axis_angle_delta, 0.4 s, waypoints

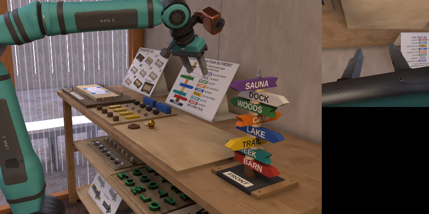R 547 -191 1123, 55 9 -83, -18 98 -1, 51. Camera -241 -982 1288, 61 75 -26, 78 -62 1

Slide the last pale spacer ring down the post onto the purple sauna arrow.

position: 2.2 16.5 -8.6; rotation: 0.11 -0.21 0.97 19.5; gripper: 6.0
